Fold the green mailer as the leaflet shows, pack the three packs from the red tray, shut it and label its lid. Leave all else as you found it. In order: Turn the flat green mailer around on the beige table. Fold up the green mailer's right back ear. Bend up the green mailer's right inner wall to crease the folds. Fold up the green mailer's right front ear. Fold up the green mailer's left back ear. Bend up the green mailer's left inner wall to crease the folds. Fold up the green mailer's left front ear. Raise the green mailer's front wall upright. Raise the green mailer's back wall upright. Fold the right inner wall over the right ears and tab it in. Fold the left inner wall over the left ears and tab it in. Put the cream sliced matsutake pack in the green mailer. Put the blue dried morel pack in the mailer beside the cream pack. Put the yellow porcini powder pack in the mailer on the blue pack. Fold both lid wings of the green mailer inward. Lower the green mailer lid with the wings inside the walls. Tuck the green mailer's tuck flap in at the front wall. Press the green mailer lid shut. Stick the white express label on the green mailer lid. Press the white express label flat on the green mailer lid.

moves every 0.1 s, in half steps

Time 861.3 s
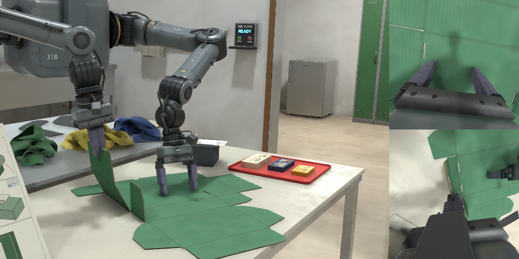C511 R438583567515599509584483552012e360491544 L489615594515596475413500450088e512511667

hold
R494498497501500496514
R487488493503500494500
R477476489505500491512
R463468492508500488500e429488496
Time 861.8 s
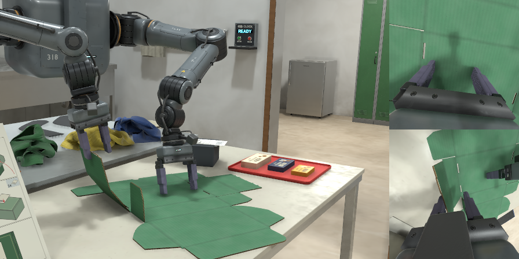C511 R436581566520597512583477551050e353491543 L489615594515596475413500450088e512512667

R451470505507500490511
R447492535500500500500
R451516566495500511505
R459534583489500517500
R464548584488500519500
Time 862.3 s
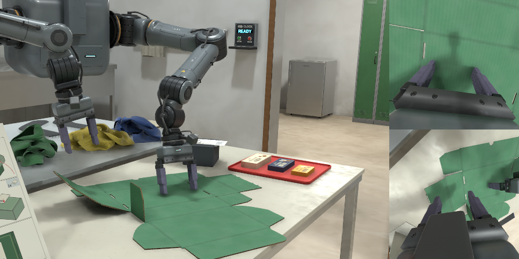C511 R423581578517598510584481551066e348490543 L489615594515596475413500450088e512511667

R473568569491500519500e582520504
R483586547493500513500e579534510
R494596527495500509500e560554507
R498596517497500506500e543562508 Le499508499
R500576508e526546505
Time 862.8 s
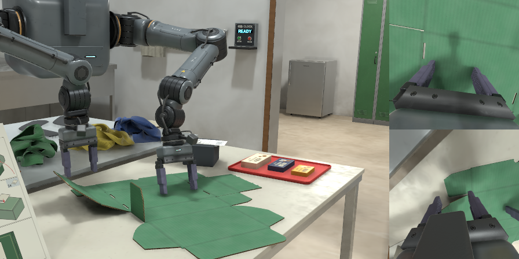C511 R420604591506600503585493552066e366502545 L489615594515596475413500450088e512512667

R499550504499500501500e517530505
R499524501
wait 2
R497500500
R497500500
hold
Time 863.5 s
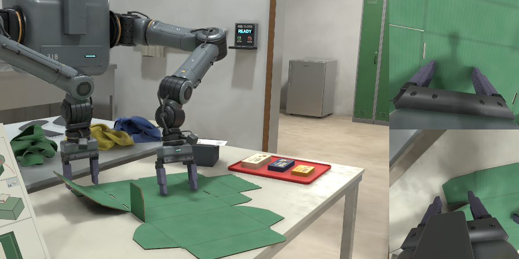C511 R420611591505600503585494552066e369506546 L489615594515596475413500450088e512511667

R499510501
R501528501
R503532503
R504518504
R507506507
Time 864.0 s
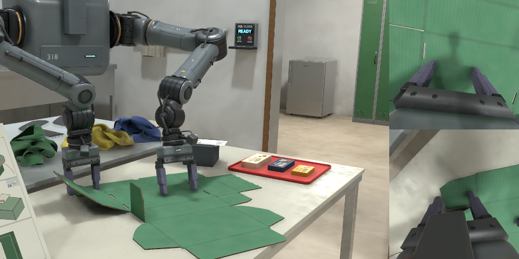C511 R421616592505600503585494552066e370509547 L489615594515596475413500450088e512511667

R510504507
R510504507
hold
R504498504
R506490506
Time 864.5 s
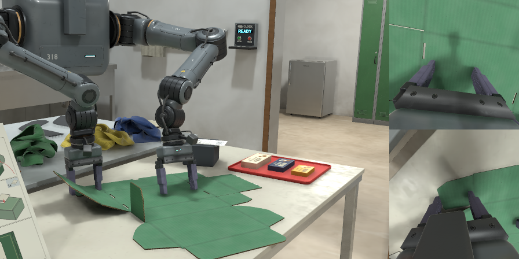C511 R422616592504600502585496552066e373510547 L489615594515596475413500450088e512511667

R504478504
R506470506
R509468508503500494500
R513464510504500493500
R516462512508500488500
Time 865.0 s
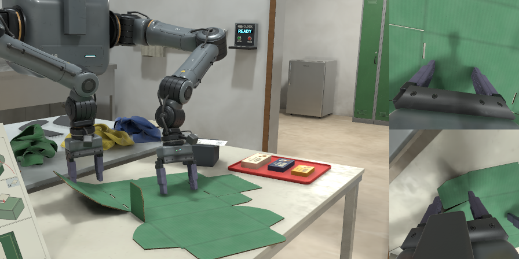C511 R423608593506600503585493552067e371506546 L489615594515596475413500450088e512511667

R519462512511500483500
R520464514514500477500
R524464515516500471500
R527466518519500468500e426504488
R530470521519500468500
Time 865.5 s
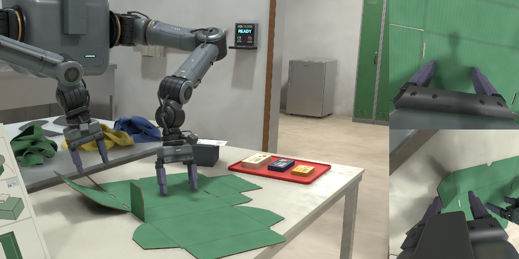C511 R428598596526595516581469549067e356504543 L489615593515596474413500450088e512511667

R536474523516500471500
R542480526516500474500
R545490529514500477500
R545502529512500479500
R545514529510500484500
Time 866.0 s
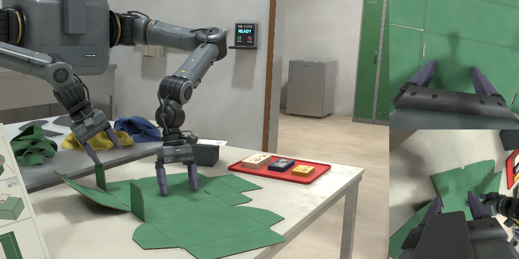C511 R439591602545585527572447544064e349508543 L489615593515596474413500450088e512511667

R542528529
R539532529503498497492e551520507
R529536519499500504500e553516509
R517544511495500509484e550520512
R512548508493500510500e550518514
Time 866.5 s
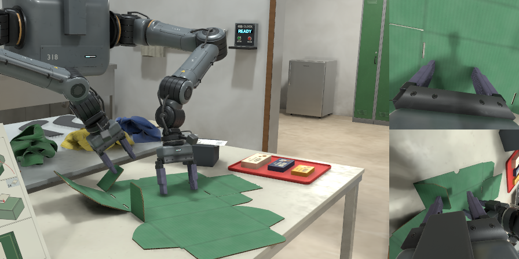C511 R448601608545585527573448545053e362514545 L489615593515596474413500450088e512511667

R507546504492500512500e546514513
R503542503493500513500e543510513
R500534503495500509500
R496526502
R493516499
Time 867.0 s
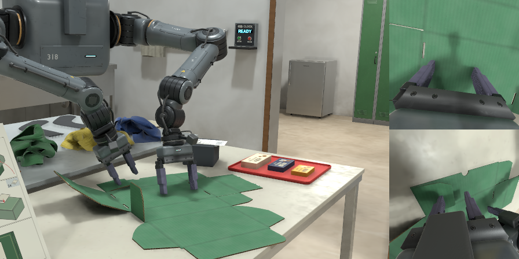C511 R450610609538590522577456547049e371517548 L489615593515596474413500450088e512511667

hold
hold
hold
R491500497500500503500 L499512504
R486484495499500504500 L499500504
R476456488495500509509 L507484504501498501492
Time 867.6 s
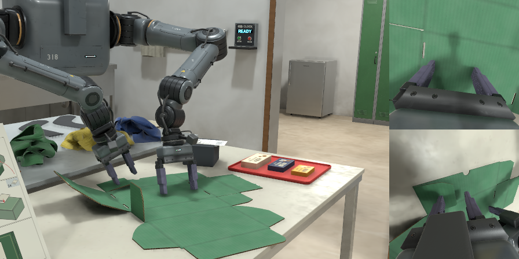C511 R449610608536591522577458547050e371516548 L489615593515596474413500450088e512511667

R470422479490500513500 L525466499504498504500
R482416464482502519522e526416502 L556460493509500508484
R503432448474502522500e553416517 L585470490513500515500
R535458437468502519517e573434531 L602480489516500518493
R566486428463504512500e586458543 L609486490517500519500
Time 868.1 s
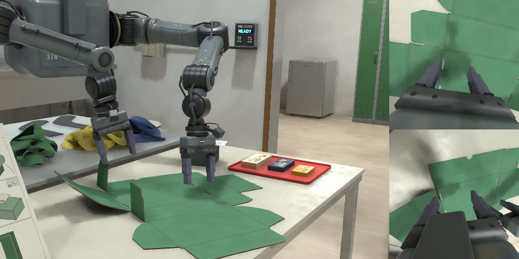C511 R447592597521598503583481552085e380497550 L507607592504599484414496449066e513506669

R580508425462504508500e587478550 L606496488516500518500
R576526432466504506500 L593512487516498512500
R560546446473504505500 L575524488513498507500e442520425
R536572465482502502500 L551526490507500501500
R517588483 L531522494503500497500
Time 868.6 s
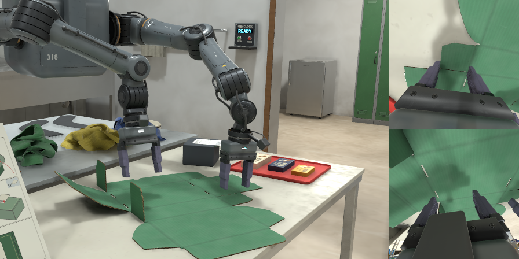C511 R465602581515596476586500552086e400499563 L529609589494600497415493449066e502510652

R506582497 L513516498
R501562501499500499500
R500540500
R501522499
hold
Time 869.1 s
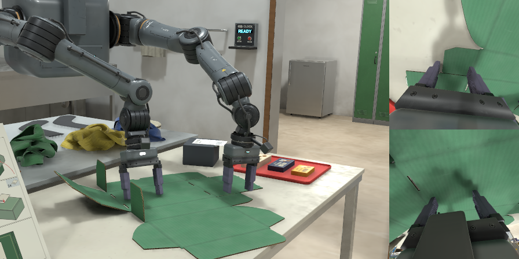C511 R465615580515596475586500552086e402508565 L531611588495600497415494448066e500512651

hold
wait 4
L501498501
hold
hold
hold
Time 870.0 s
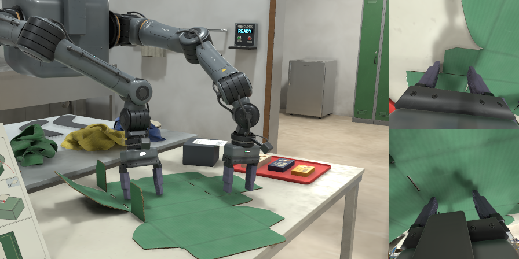C511 R465615580515596475586500552086e402508565 L531611589495600497415494448066e500512651

L503520500
L503536497500502500500
L497526497
L494508494
L491504495
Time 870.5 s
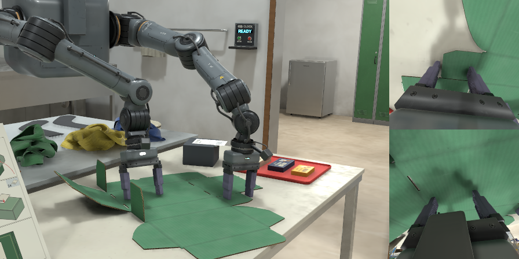C511 R465615580515596475586500552086e402508565 L531616588495600497414494449066e496516648

L487504493
hold
L491502497
L494494497
L494484497
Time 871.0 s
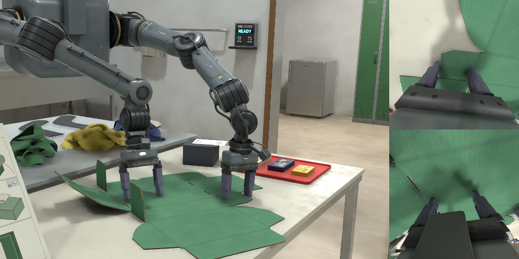C511 R465615580515596475586500552086e402508565 L530615587496600497414495449066e496516648

L493476496
L489470495
L486466492497500506500
L483464492495500509500
L480464489492500514500
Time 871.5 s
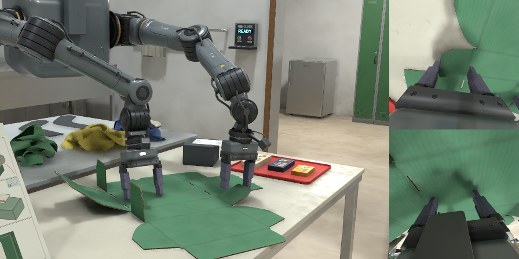C511 R465615580515596475586500552086e402508565 L529607586493600496415492449067e500509651

L476464488489500520500
L473466488485502527500
L471468487481502532500
L467470482481500532500
L461472480482500530500
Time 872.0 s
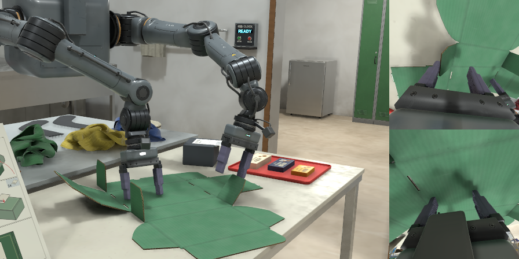C511 R465615580515596475586500552086e402508565 L524597583471594482419466451067e506506657

L456478477485502527500
L451488476485502524500
L448498473488500521500
L448508473489500517500
L448522473492500512500
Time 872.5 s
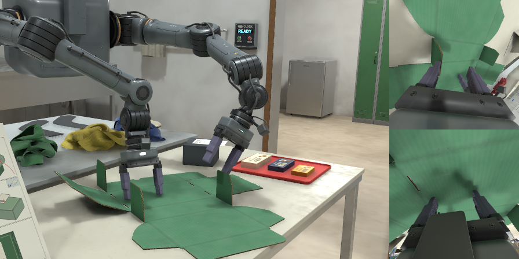C511 R465615580515596475586500552086e402508565 L513591576454584473428446457065e507508659

L456532477496500504493
L463532478499500499500
L474540484503500494484
L483548492507500490500
L489548495507500487500
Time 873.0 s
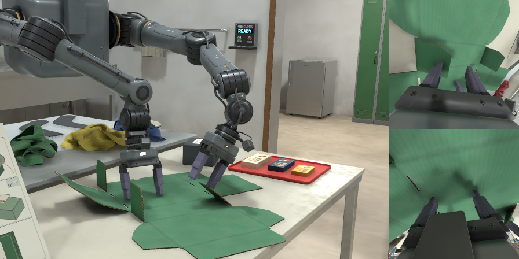C511 R465615580515596475586500552086e402508565 L504601572455585473427448456056e502514654

L494544497507500487500
L499538499507500490500
L500528500504500493500
L500520503
L501514501
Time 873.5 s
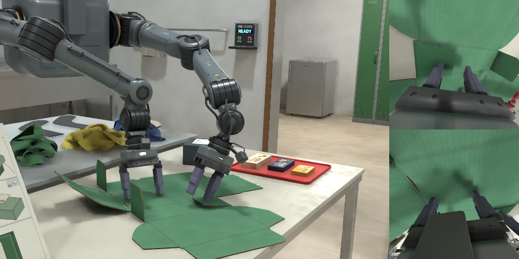C511 R465615580515596475586500552086e402508565 L503610571463590478422457454049e498517650

hold
hold
L503508503
L506494506
L514474511501500496506
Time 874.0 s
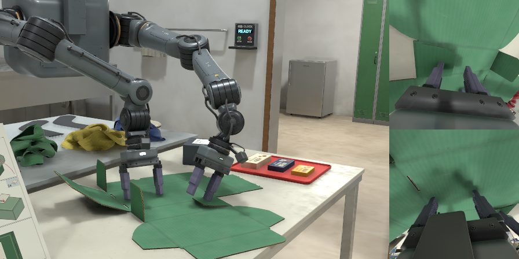C511 R465615580515596475586500552086e402508565 L503610571463590478422457454050e498517650

L527442518505500489500
L537416525510500484512
L546422541512500481500
L554444560514500477504
L558472581512500481500
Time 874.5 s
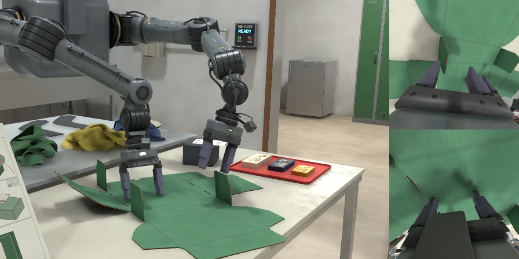C511 R465615580515596475586500552086e402508565 L514593580479597487417475450066e506502658

L557496596511500486500
L553516603508500488500
L550526601505500491500
L549538602504500493500
L545548598503502494500
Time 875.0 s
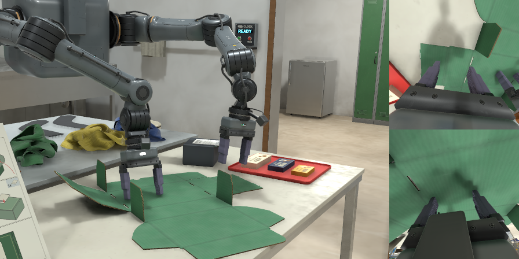C511 R465615580515596475586500552086e402508565 L529597608489599493415487449066e518500679

L537556588506500494500
L531556574506500494500
L520548552504500493500
L512536531503500494500
L505520513
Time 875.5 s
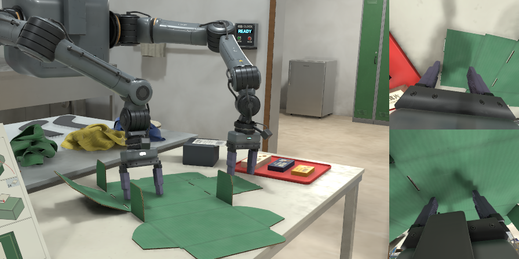C511 R465615580515596475586500552086e402508565 L536609625494600496414493449066e521505690

L502506504
hold
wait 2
L500518497
L498536496
L494528497
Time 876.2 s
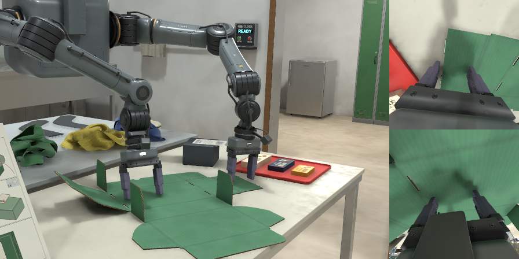C511 R465615580515596475586500552086e402508565 L536614625495600497414494449066e520508688

L493510496
L490504493
L486504492
hold
L493502496
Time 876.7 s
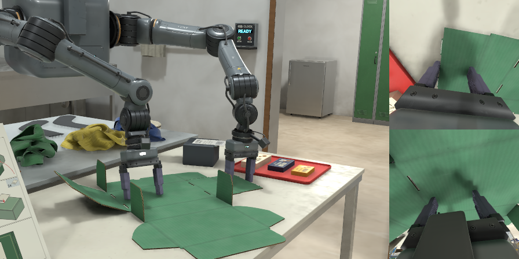C511 R465615580515596475586500552086e402508565 L535616624496600498414495449066e520508687

L494494497
L494486497
L494476497
L493470496e503476503
L489464495497502506500e504478507
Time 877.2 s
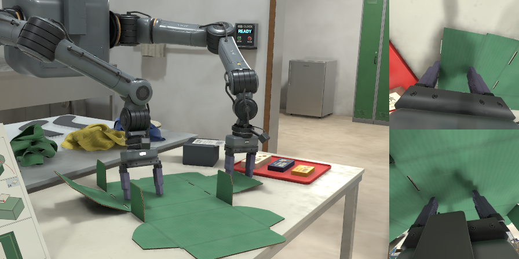C511 R465615580515596475586500552086e402508565 L535612624496600497414495449066e520505688

L486460492495502509500e505482515
L481458491490500516500e506484522
L477456486486500523500
L473458485484500529500
L477464486482500530493
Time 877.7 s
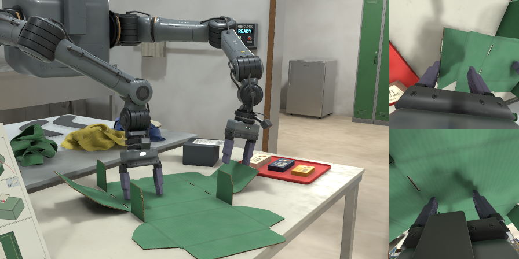C511 R465615580515596475586500552086e402508565 L531600622480597488416477450067e522501694

L507490504481500532500
L539520523480502533484
L547544531480500533500
L536552523482500530500
L517548511484500526500
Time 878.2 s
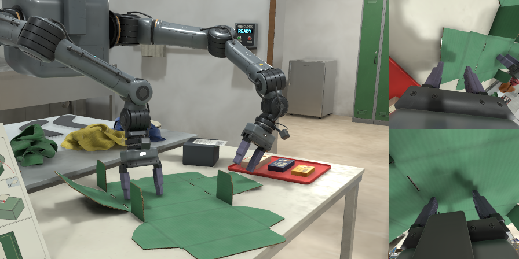C511 R465615580515596475586500552086e402508565 L538606626453584473428446457050e521510693

L500534500485500522500
L490518496492500514500
L486502492496498507500
L486486492497498506500
L486478492497500506493
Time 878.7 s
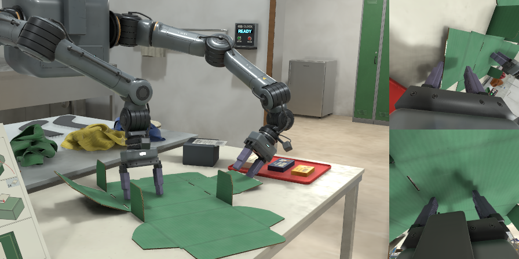C511 R465615580515596475586500552086e402508565 L536609625443575466436434462051e519516690

L483478489
L480482489497500506477
L483498492495500509500
L487514493493500510460
L493512496495500509460
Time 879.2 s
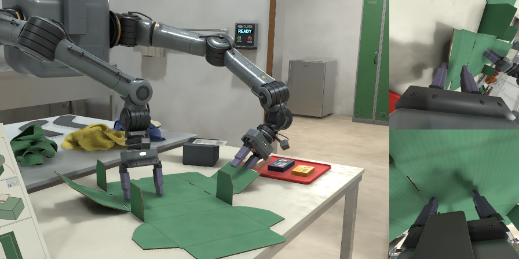C511 R465615580515596475586500552086e402508565 L533607623439570463440429464027e520517691

hold
L489508495
L489508495
hold
L489506495501502499500
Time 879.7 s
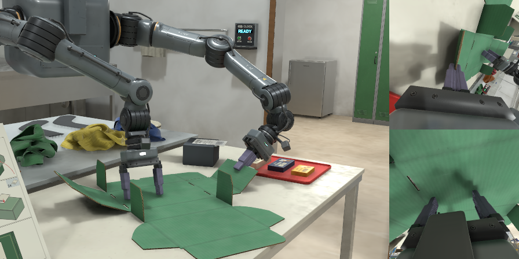C511 R465615580515596475586500552086e402508565 L533606623437568462442427465003e519517690

L486492492505500491500
L481472491511500483500
L477454486512502481500
L471450484512502481500
L464450480512502479500
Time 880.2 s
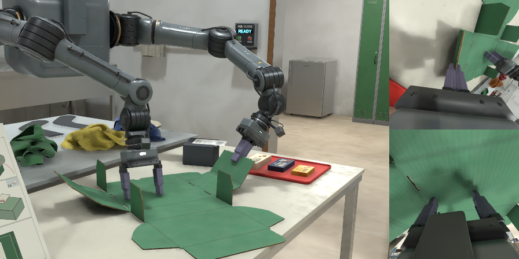C511 R465615580515596475586500552086e402508565 L530598621450581470430441459002e522509698

L456450477514500477500
L447454472516500474500
L443462467519502471500
L438470466519502471500
L441480469518502473522
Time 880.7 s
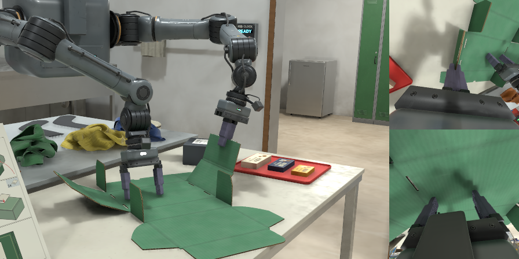C511 R466615580515596475586500552086e402508565 L519584615477596486417473451002e522498695

R497514500500498500503 L459494480510502484500
L480506492503500497500
hold
L491512497
hold
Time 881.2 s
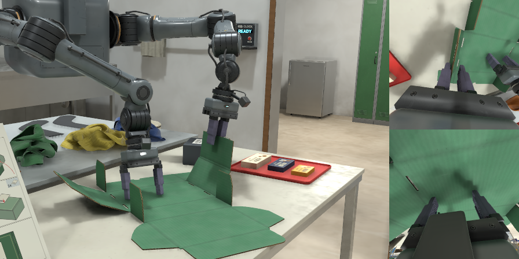C511 R466615580515596475585500552087e402508565 L514584612485598490415482450024e521496690

L501498501500500503514
R496514499 L510488507497500506500
L519476515493500510512
L522470532493500513500
L517470546496500510511
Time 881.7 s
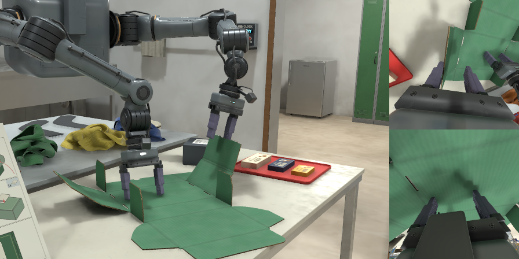C511 R466615580515596475585500552088e402508565 L518579616478597487417474451050e522495696

L489490561500500500500e504492559
L462516572507500490505e504498559
L444536576510500484500e503506552
L442550572511500480500
L450568555511500483500
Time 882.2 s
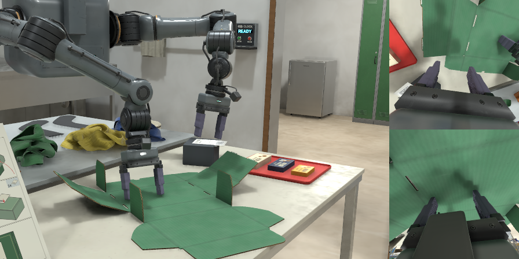C511 R466615580515596475585500552088e402508565 L510582633485599491415483450066e523496710

L463584536508500488500
L475596520504500493500
L485598507504500496500
L490578502503500497500
L494550500e498518482
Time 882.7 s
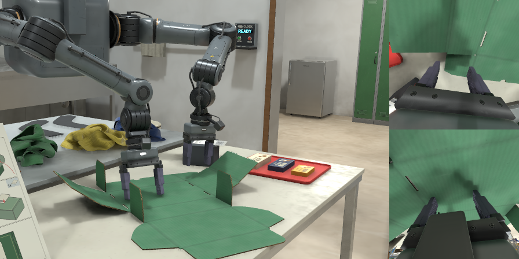C511 R466615580515596475585500552088e403508565 L502608639495600497414494449066e523507705

L497524503
hold
hold
hold
L497520500
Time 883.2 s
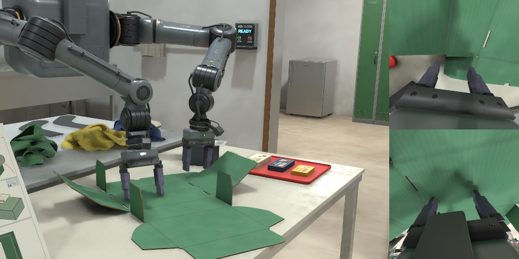C511 R466615580515596475585500552088e402508565 L501611639495600497414494449066e523507704

L494536497
L490528496
L490510493
L489504495
L486504492
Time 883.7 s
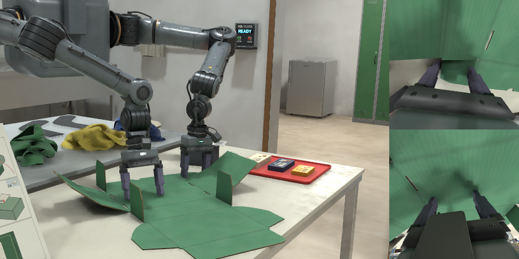C511 R466615580515596475585500552088e402508565 L500616638496600498414495449067e522510701

L487504493
L490502496
L491494497
L491484497
L490474496
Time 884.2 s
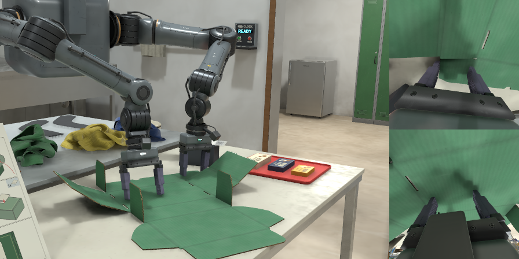C511 R466615580515596475585500552088e402508565 L499614638496600498414495449067e522509701

L489470495
L486466492497500506500
L481464491493500510500
L480464489490502513500
L477464486488502519500
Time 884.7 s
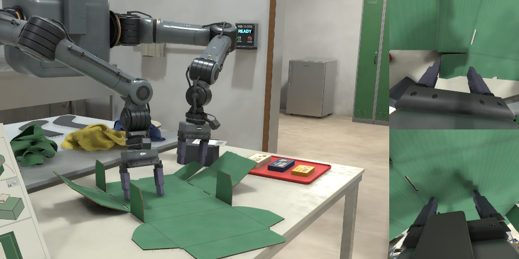C511 R466615580515596475585500552088e402508565 L496604636489599494415487450067e523506704

L473464485485500527500
L471466484481500532500
L468468481481500532500
L463472478482502530500
L457478476482502527500
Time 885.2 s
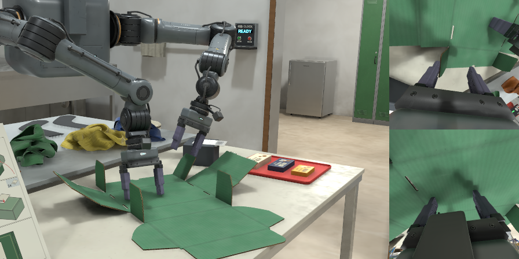C511 R466615580515596475585500552088e402508565 L490594632465591480422459453066e522506715

L456486474484500526500e499504513
L450496471486500523500e500510500
L447508471488502519500
L448522473492502512500
L453522474496500504492
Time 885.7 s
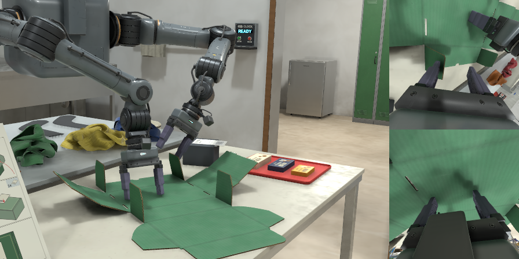C511 R466615580515596475585500552088e402508565 L478595625452583472428445458066e522509714

L464528480501500499500
L473542488503500494484
L483548492504500490500
L489548495508500488500
L491544497508500488500
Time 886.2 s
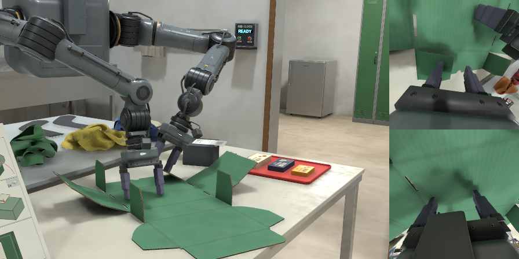C511 R466615580515596475585500552088e402508565 L472605622458587475425451455050e522514704

L494538500505500489500
L499530501504500493500
L500520503
L501512501
hold
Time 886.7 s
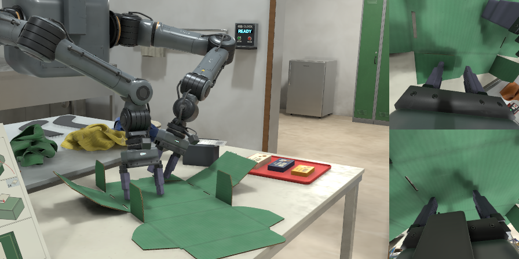C511 R466615580515596475585500552088e402508565 L472611622463590478422457454049e521516700

hold
L503508503
L506496506
L512480508500500497504e504478507
L520454514504500493500e506464508
L526430516507500487500e506454511
